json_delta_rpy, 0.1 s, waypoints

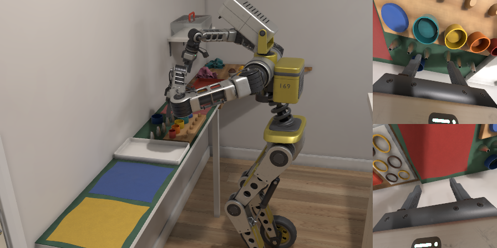R 504 -189 182, 26 2 -96, -10 100 0, 71. L 461 134 86, 26 2 -96, -10 100 0, 66. Base. Camera -356 1864 856, 36 -84 -40, -93 -37 -4

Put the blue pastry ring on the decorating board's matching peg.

{"right": {"position": {"x": 0.0, "y": 0.0, "z": 0.1}, "rotation": {"roll": 0.0, "pitch": 0.1, "yaw": -0.1}}, "left": {"position": {"x": 23.1, "y": -10.9, "z": 0.1}, "rotation": {"roll": 0.1, "pitch": -0.3, "yaw": -0.1}}}
